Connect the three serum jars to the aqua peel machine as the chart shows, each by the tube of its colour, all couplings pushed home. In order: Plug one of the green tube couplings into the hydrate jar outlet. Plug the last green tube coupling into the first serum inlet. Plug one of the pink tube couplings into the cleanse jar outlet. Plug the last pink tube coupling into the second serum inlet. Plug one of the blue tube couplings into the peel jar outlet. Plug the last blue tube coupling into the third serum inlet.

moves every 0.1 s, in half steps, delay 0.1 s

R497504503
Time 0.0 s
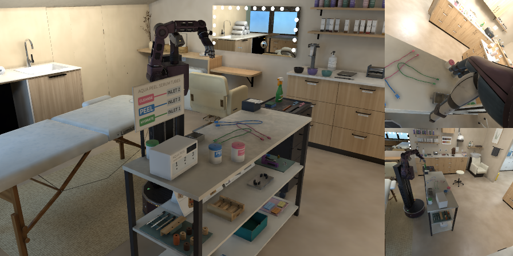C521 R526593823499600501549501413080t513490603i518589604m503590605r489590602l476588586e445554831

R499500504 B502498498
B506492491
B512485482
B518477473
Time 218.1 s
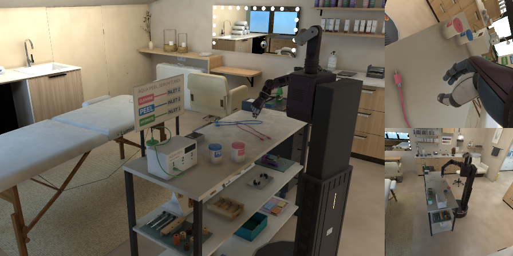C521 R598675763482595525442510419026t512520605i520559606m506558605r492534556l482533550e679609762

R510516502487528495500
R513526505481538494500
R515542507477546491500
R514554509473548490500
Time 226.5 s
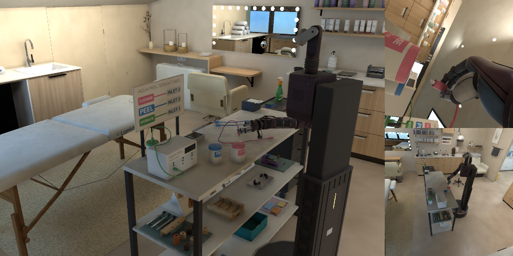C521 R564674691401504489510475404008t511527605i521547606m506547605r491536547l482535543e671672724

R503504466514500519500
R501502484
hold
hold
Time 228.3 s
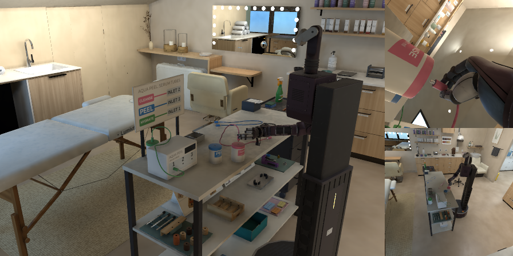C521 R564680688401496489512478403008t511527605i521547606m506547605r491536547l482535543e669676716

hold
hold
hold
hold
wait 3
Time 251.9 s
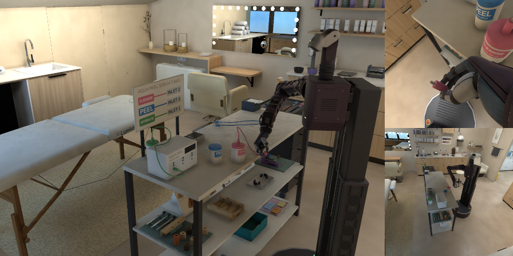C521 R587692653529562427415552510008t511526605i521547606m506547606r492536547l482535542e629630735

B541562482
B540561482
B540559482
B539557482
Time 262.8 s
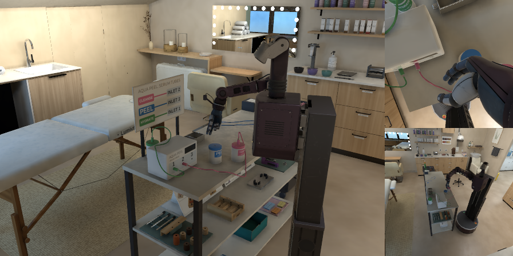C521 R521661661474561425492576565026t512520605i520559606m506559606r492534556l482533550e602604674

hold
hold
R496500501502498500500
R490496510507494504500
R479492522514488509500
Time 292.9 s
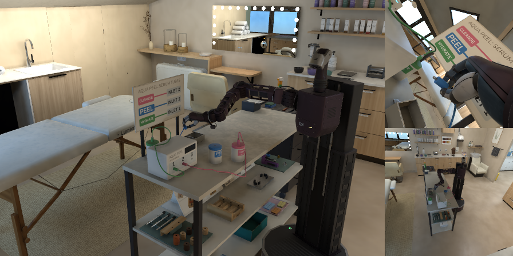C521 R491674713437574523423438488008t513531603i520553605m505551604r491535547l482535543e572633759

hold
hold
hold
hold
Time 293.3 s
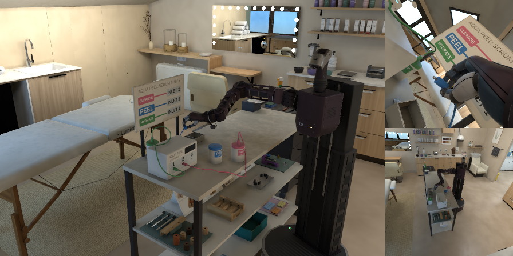C521 R491674713437574523423438488008t513531603i520553605m505551604r491535547l482535543e572633759

hold
hold
hold
hold
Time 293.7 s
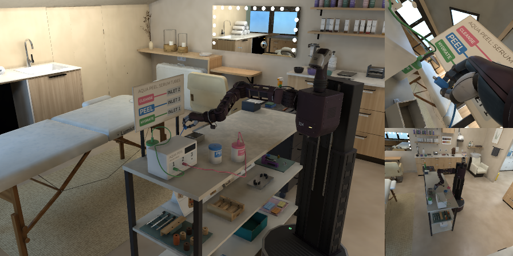C521 R491674713437574523423438488008t513531603i520553605m505551604r491535547l482535543e572633759

hold
hold
hold
hold
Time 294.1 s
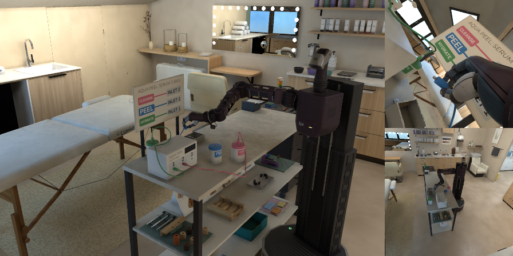C521 R491674713437574523423438488008t513531603i520553605m505551604r491535547l482535543e572633759

hold
hold
hold
hold
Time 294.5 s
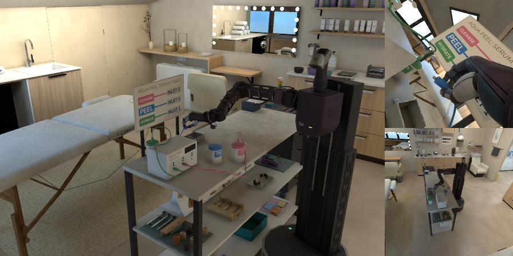C521 R491674713437574523423438488008t513531603i520553605m505551604r491535547l482535543e572633759

hold
hold
hold
hold
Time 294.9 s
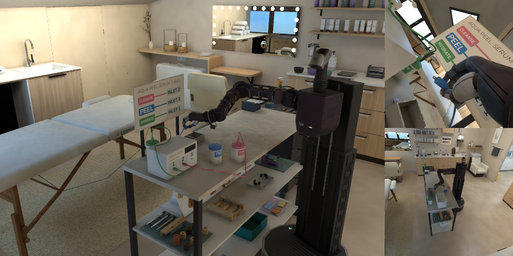C521 R491674713437574523423438488008t513531603i520553605m505551604r491535547l482535543e572633759

hold
hold
hold
hold
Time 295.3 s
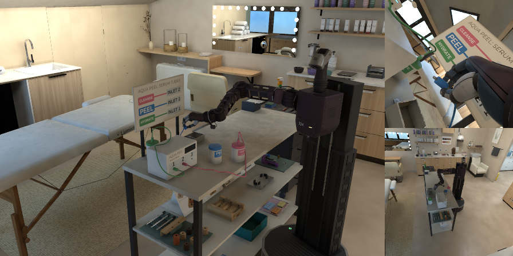C521 R491674713437574523423438488008t513531603i520553605m505551604r491535547l482535543e572633759

hold
hold
hold
hold
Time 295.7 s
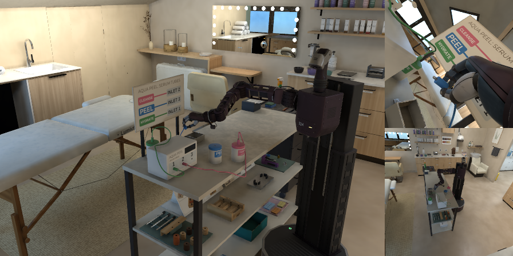C521 R491674713437574523423438488008t513531603i520553605m505551604r491535547l482535543e572633759

hold
hold
hold
hold
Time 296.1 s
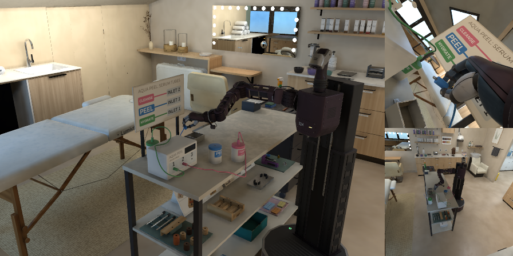C521 R491674713437574523423438488008t513531603i520553605m505551604r491535547l482535543e572633759

hold
hold
hold
hold
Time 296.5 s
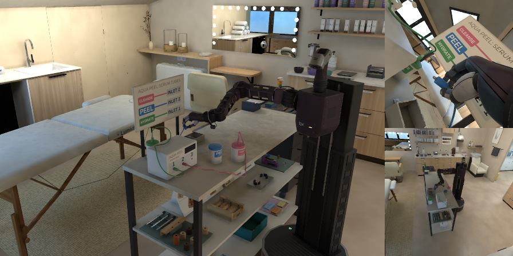C521 R491674713437574523423438488008t513531603i520553605m505551604r491535547l482535543e572633759

hold
hold
hold
hold
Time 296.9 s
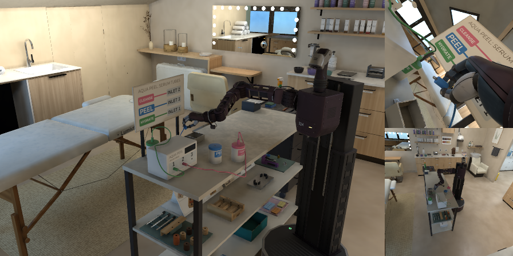C521 R491674713437574523423438488008t513531603i520553605m505551604r491535547l482535543e572633759

hold
hold
hold
hold
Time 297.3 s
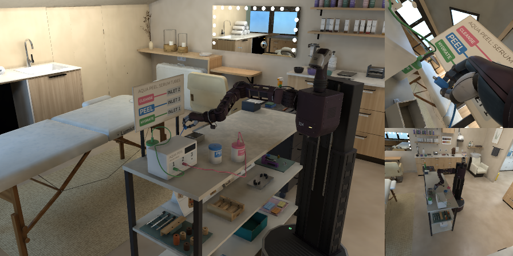C521 R491674713437574523423438488008t513531603i520553605m505551604r491535547l482535543e572633759

hold
hold
hold
hold
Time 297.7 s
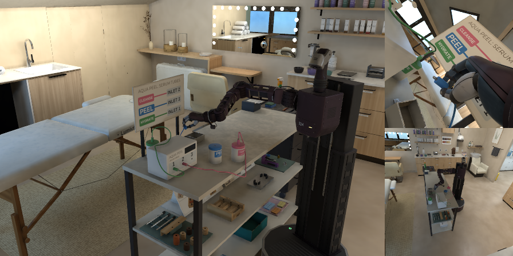C521 R491674713437574523423438488008t513531603i520553605m505551604r491535547l482535543e572633759

hold
hold
hold
hold
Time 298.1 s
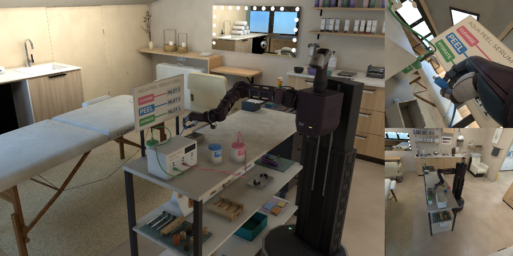C521 R491674713437574523423438488008t513531603i520553605m505551604r491535547l482535543e572633759

hold
hold
hold
hold
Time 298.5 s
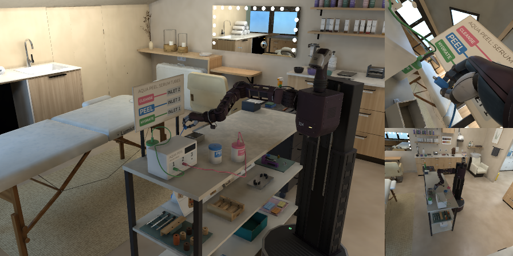C521 R491674713437574523423438488008t513531603i520553605m505551604r491535547l482535543e572633759

hold
hold
hold
hold
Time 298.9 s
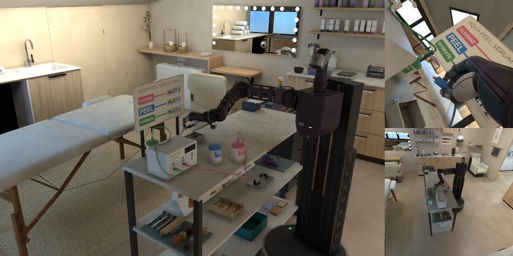C521 R491674713437574523423438488008t513531603i520553605m505551604r491535547l482535543e572633759

hold
hold
hold
hold
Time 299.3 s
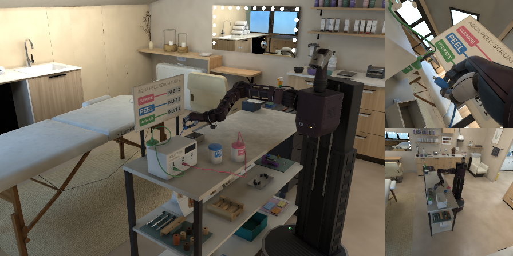C521 R491674713437574523423438488008t513531603i520553605m505551604r491535547l482535543e572633759

hold
hold
hold
hold
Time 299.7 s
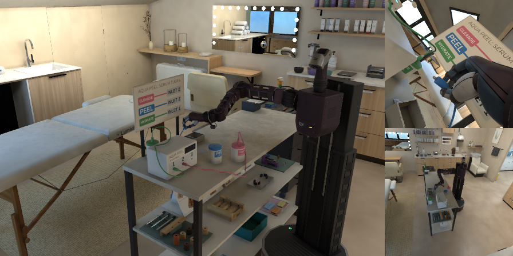C521 R491674713437574523423438488008t513531603i520553605m505551604r491535547l482535543e572633759

hold
hold
hold
hold
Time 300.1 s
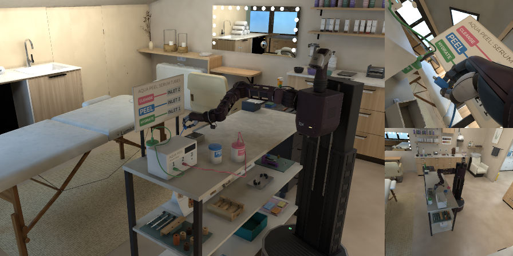C521 R491674713437574523423438488008t513531603i520553605m505551604r491535547l482535543e572633759

hold
hold
hold
hold
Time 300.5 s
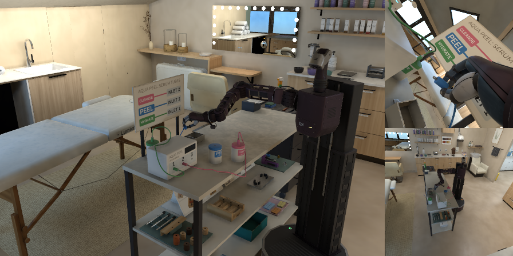C521 R491674713437574523423438488008t513531603i520553605m505551604r491535547l482535543e572633759

hold
hold
hold
hold
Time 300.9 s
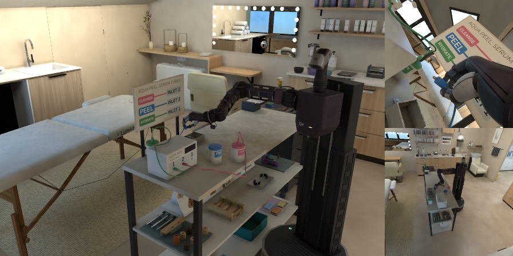C521 R491674713437574523423438488008t513531603i520553605m505551604r491535547l482535543e572633759

hold
hold
hold
hold
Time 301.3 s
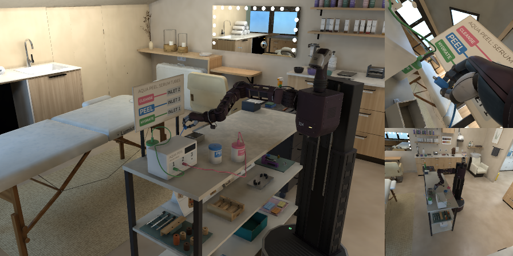C521 R491674713437574523423438488008t513531603i520553605m505551604r491535547l482535543e572633759

hold
hold
hold
hold
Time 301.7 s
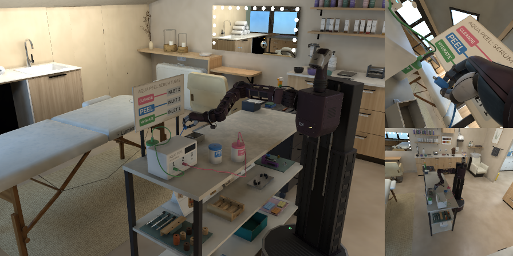C521 R491674713437574523423438488008t513531603i520553605m505551604r491535547l482535543e572633759

hold
hold
hold
hold
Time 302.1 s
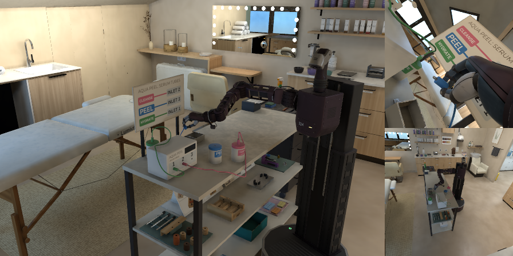C521 R491674713437574523423438488008t513531603i520553605m505551604r491535547l482535543e572633759

hold
hold
hold
hold
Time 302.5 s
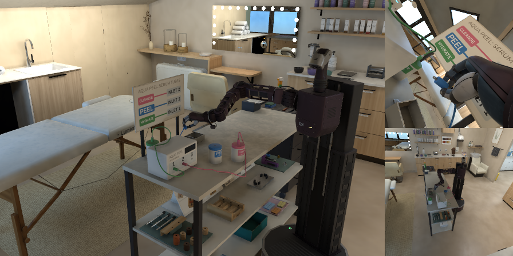C521 R491674713437574523423438488008t513531603i520553605m505551604r491535547l482535543e572633759

hold
hold
hold
hold
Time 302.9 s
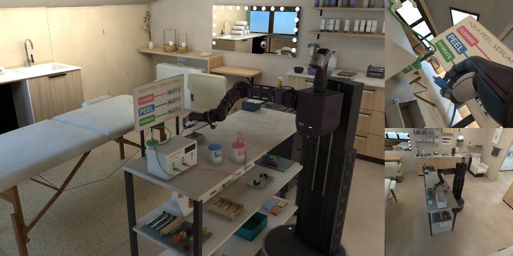C521 R491674713437574523423438488008t513531603i520553605m505551604r491535547l482535543e572633759

hold
hold
hold
hold
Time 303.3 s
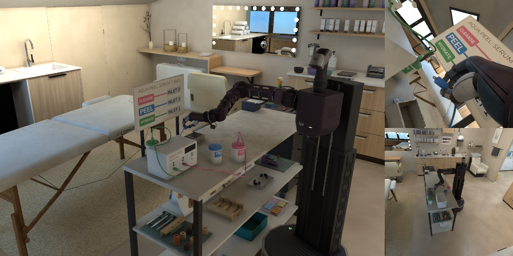C521 R491674713437574523423438488008t513531603i520553605m505551604r491535547l482535543e572633759

hold
hold
hold
hold
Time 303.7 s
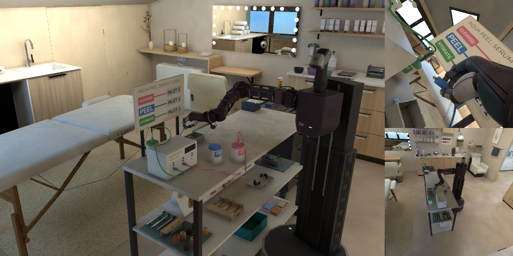C521 R491674713437574523423438488008t513531603i520553605m505551604r491535547l482535543e572633759

hold
hold
hold
hold
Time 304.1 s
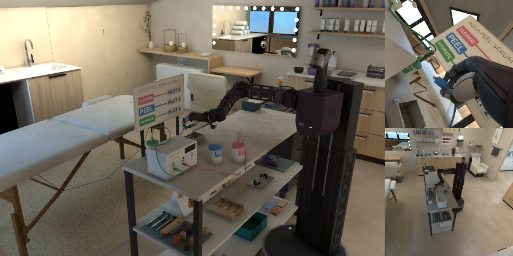C521 R491674713437574523423438488008t513531603i520553605m505551604r491535547l482535543e572633759

hold
hold
hold
hold
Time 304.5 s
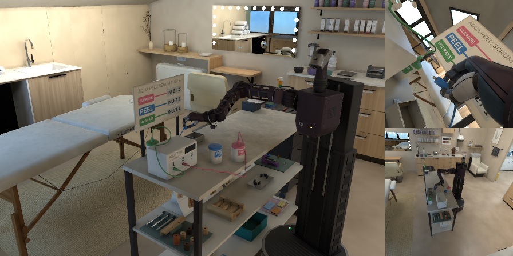C521 R491674713437574523423438488008t513531603i520553605m505551604r491535547l482535543e572633759

R507492504497500503500
R512484511491498506500
R520470521483496511500
R526458530474496517500
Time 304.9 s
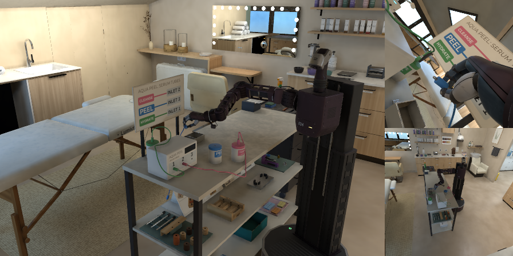C521 R492672715434573518425434491008t513531603i520553605m505551604r491535547l482535543e576634763

R534446540467494522500
R539438549460494526500
R542434554457492528500
R542432554455492529500
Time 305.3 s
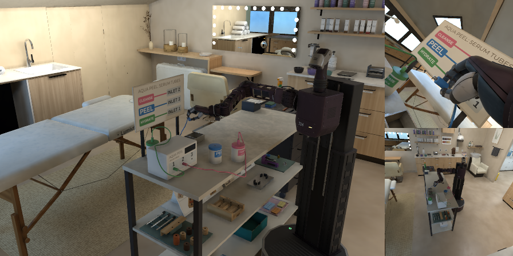C521 R498662722424565500435424504008t513531603i520553605m505551604r491535547l482535543e588636776

R544430552455492529500e581524550
R542430552455492529500
R542432552455492529500
R540434552455492529500
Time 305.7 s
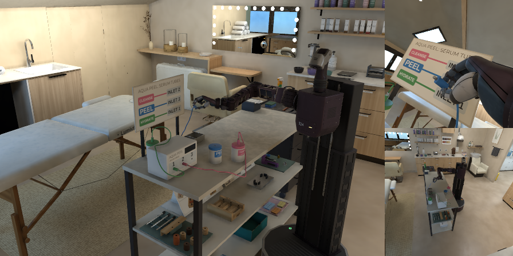C521 R507645733413542476452417529008t513531603i520553605m505551604r491535547l482535543e604641785

R540434553459494528500
R539434555462496527500
R537436555469498522500
R537438557473500519500
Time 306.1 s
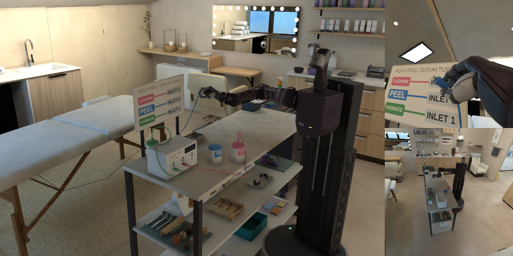C521 R514633743409521466464420547008t513531603i520553605m505551604r491535547l482535543e616647788

R536436561480502516500
R536436563483504513500
R536438563485506511500
R536438563485506511500
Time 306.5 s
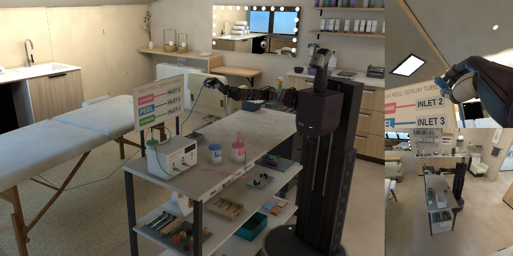C521 R521621756407507465472424558008t513531603i520553605m505551604r491535547l482535543e626650789

R534438562487506512500
R534440562487506512500
R534438562485506511500
R535438565485506511500
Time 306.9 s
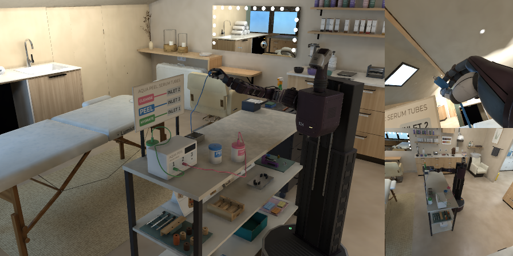C521 R529607771405496469481429568008t513531603i520553605m505551604r491535547l482535543e632651790

R536438563485506511500
R536438563487506512500
R534438562485506511500
R534438560485504511500
